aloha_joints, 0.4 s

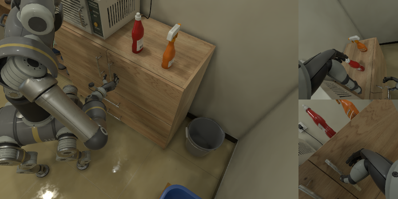R joints 73 35 -112 113 -74 -51 -158, 465 80 745, 6 100 -8, 100 -6 0, 37, tips 13 15 104, 17 64 105, 4 64 105, -10 64 102, -23 66 91. L joints 159 46 -73 129 101 -103 85, 494 108 1180, 0 0 -100, -100 0 0, 81, tips 13 10 103, 18 -89 104, 3 -90 105, -11 -90 102, -24 -88 86. Torso joints 132. Camera 489 -702 1581, 16 56 -81, 98 -20 6
[2.768, 0.803, -1.277, 2.256, 1.769, -1.799, 1.478, 1.00, 0.013, 0.010, 0.103, 0.018, -0.089, 0.104, 0.003, -0.090, 0.105, -0.011, -0.090, 0.102, -0.024, -0.088, 0.086, 1.278, 0.619, -1.961, 1.979, -1.288, -0.896, -2.764, 0.46, 0.013, 0.015, 0.104, 0.017, 0.064, 0.105, 0.004, 0.064, 0.105, -0.010, 0.064, 0.102, -0.023, 0.066, 0.091, 0.132]

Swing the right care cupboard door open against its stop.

[2.771, 0.802, -1.275, 2.256, 1.772, -1.800, 1.479, 1.00, 0.013, 0.010, 0.103, 0.018, -0.089, 0.104, 0.003, -0.090, 0.105, -0.011, -0.090, 0.102, -0.024, -0.088, 0.086, 1.256, 0.500, -1.942, 1.910, -1.228, -0.926, -2.812, 0.46, 0.013, 0.014, 0.105, 0.017, 0.064, 0.105, 0.004, 0.064, 0.105, -0.010, 0.064, 0.102, -0.023, 0.066, 0.091, 0.132]
